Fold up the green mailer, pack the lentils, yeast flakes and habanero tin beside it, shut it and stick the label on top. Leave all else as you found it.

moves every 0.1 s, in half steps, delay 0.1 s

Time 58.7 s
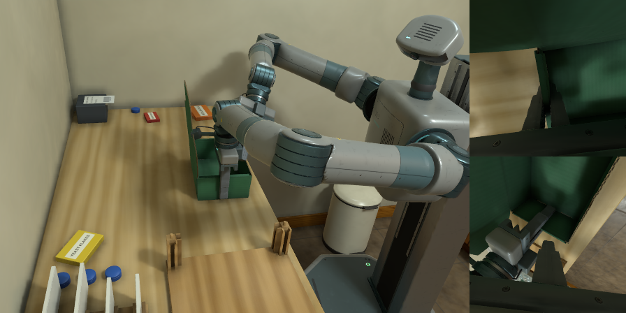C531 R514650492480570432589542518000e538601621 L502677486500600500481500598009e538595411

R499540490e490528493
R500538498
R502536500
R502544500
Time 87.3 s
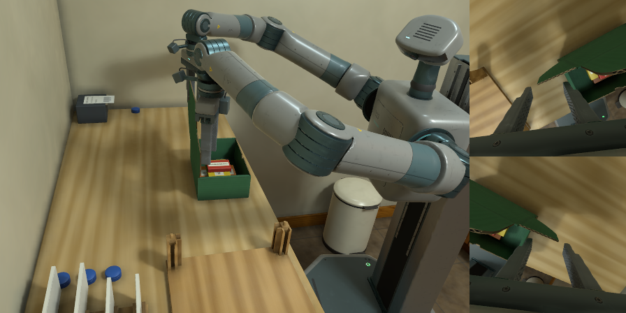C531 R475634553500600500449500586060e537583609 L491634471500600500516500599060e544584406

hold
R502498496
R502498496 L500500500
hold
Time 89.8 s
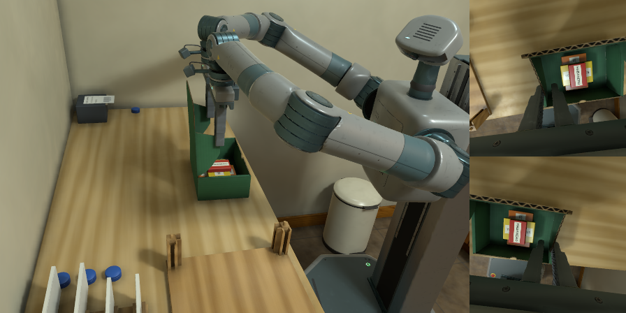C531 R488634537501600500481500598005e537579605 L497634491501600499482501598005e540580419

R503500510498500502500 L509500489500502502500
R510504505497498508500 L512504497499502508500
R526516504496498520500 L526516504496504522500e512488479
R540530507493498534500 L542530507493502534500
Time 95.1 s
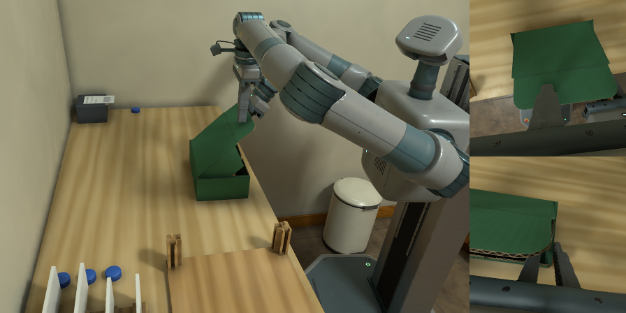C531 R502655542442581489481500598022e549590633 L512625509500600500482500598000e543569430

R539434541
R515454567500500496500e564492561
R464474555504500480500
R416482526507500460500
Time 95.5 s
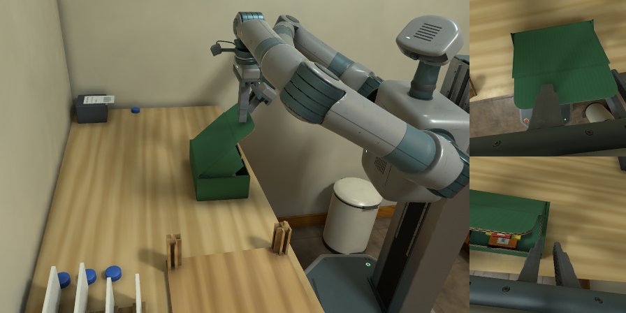C531 R507646550443581489481500598022e557586640 L513625509500600500482500598000e543569430

R388486494510500451500
R383490479512500449500
R391496478510500451500 L502500496
R399504478509500455500
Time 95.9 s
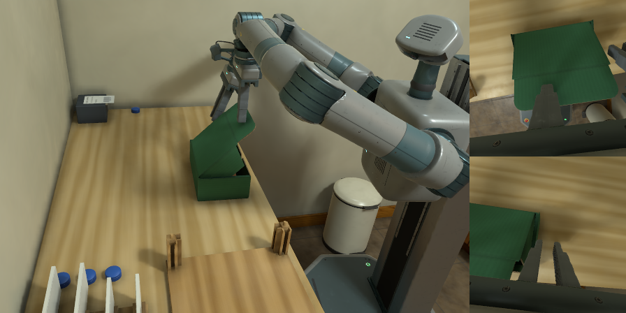C531 R489644550468595494481500598022e551584632 L512625509500600500482500598000e543569430

R405510479509500459500
R421516454509500465500
R442520419506500470519e427514346
R475520382506500480500
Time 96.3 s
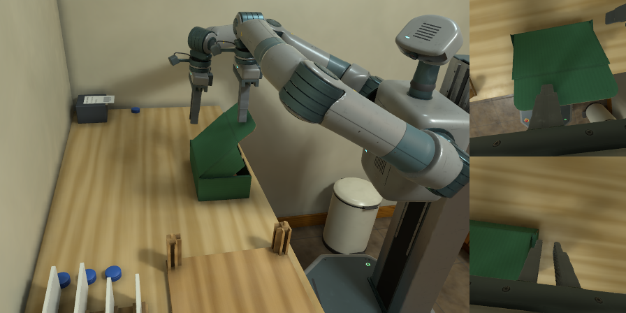C531 R473646545494600498481501598022e537585611 L512625509500600500482500598000e543569430

R504520362505500490531
R524526363
R527538382502500502517
R520556417 L518518501
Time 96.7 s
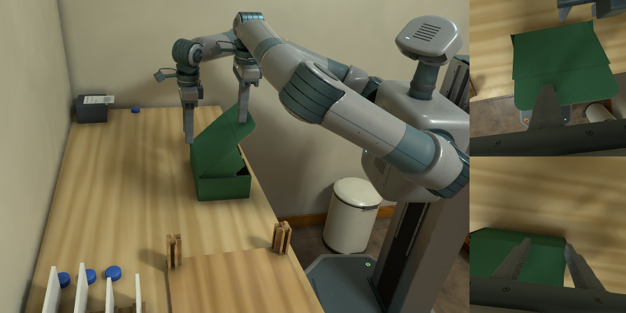C531 R473650523501600500481500598081e529587589 L513625509500600500482500598000e543569430

R511570457 L536544507
R505562484 L550570508e491522485
L553584510
R502518500 L548590508
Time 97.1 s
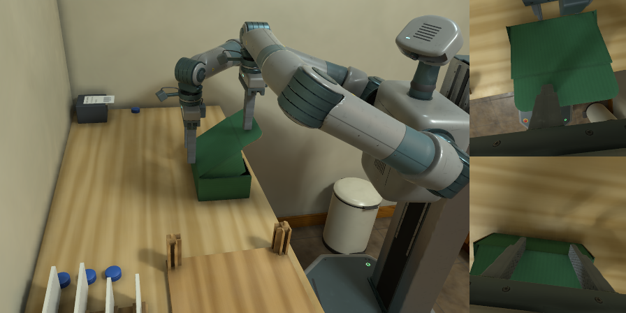C531 R474659515500600501481499598084e526591582 L518632510500600500482500598000e542571429

L540594507
L530596504
L522598504
L526592504
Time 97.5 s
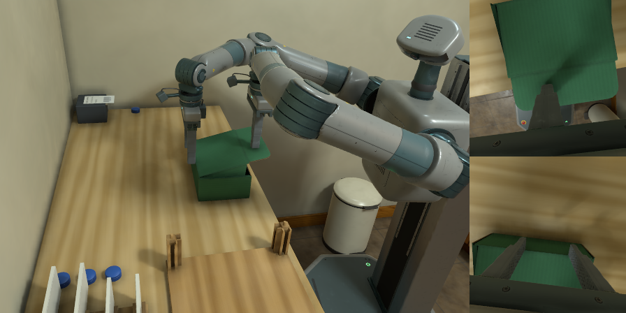C531 R474659515499600502481498598084e526591581 L525649511500600500482500598000e539577428

L534582507500500500500e486536505
L539574509e487530507
L536570507e487530507
L528576504e485538507
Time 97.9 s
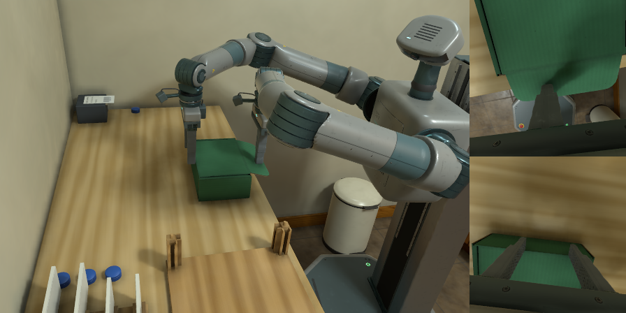C531 R474660515500600503481497598084e526591581 L530662512499600500482500598000e537583428

R502516500 L516576503
L504560502
L496538500
L482510497
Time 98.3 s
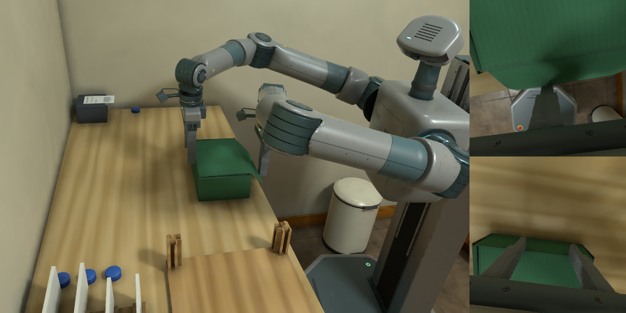C531 R474660515499600503481497598084e526591581 L532674512500600500482500598000e535589430

L474492496
L466480493
L464472495
L464462495
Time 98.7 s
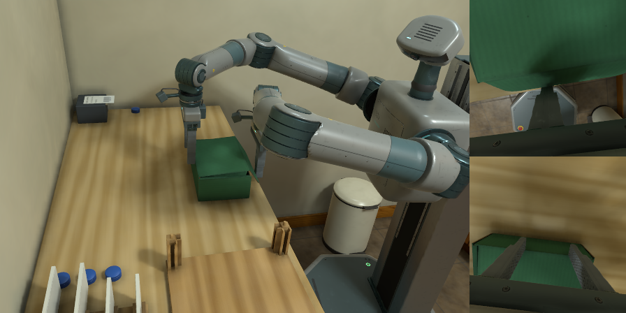C531 R474659515499600503481497598084e526591581 L529673511500600500482500598000e534590429

L468454496
L474444496
L480436498
L484432499
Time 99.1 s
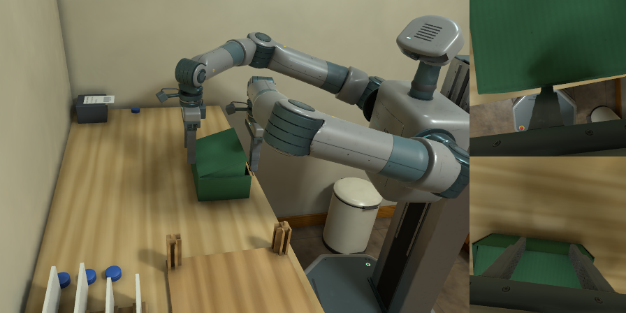C531 R474659515499600503481497598084e526591581 L524666511500600500482500598000e535588428

L486432499
L476444496500500506500
L460464493499500510500
L443486490499500518500e506484500
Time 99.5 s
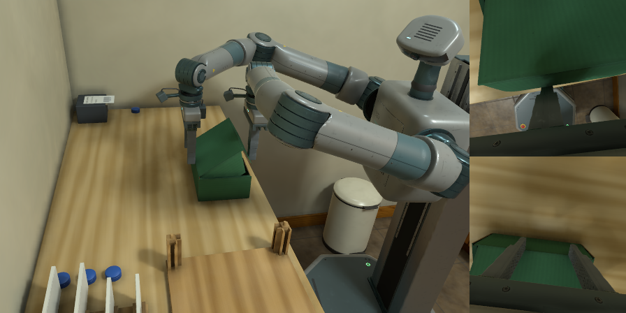C531 R474659515499600503481497598084e526591581 L522656510499600500482500598000e537583427

L435502489496500522500
L448518492496500520500
L470530496497500514500
L488530499
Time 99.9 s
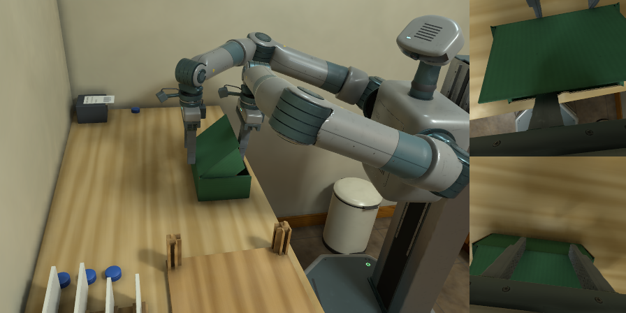C531 R474659515499600503481497598084e526591581 L512657509488599498482500598000e538581428

hold
hold
hold
R510480503e505488510
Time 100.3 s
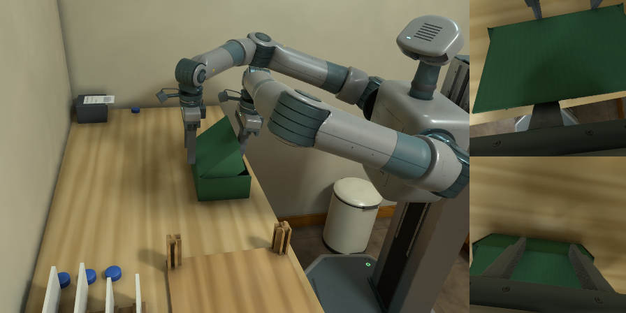C531 R474659515499600503481497598084e526591581 L512660508486599498482500598000e537582428

R518444505494500498486
R533412513
R546400524496500500465
R563422537
